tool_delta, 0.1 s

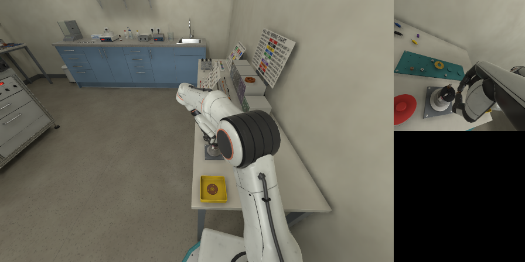R 91 563 523, 4 100 -1, 85 -4 -52, 0, tips 25 50 154, 26 78 156, 9 64 89, -15 60 80, -31 59 73. Camera 682, 0 68 73, 100 0 0

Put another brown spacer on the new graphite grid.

R501502502t501505498i501495497m500500500r500500500l501500500
